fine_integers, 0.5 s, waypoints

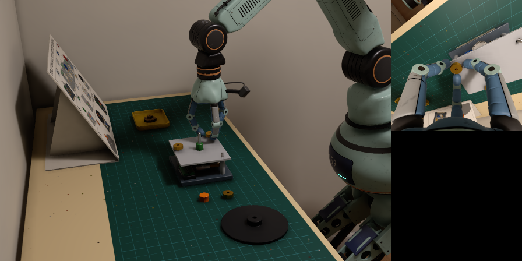R 464 91 76, 0 0 -100, 85 53 0, 29, tips 0 -23 147, 20 12 146, -19 12 146. Base. Camera 779 1306 621, -20 -90 -40, -97 23 -3
46438,9101,7635,-15156,-27509,64,2939,0,-2251,14707,1967,1169,14643,-1947,1166,14640,0,0,0

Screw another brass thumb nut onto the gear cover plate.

46374,9058,7618,2789,-31228,62,2985,0,-2261,14707,2005,1110,14636,-2017,1201,14650,0,-3,0
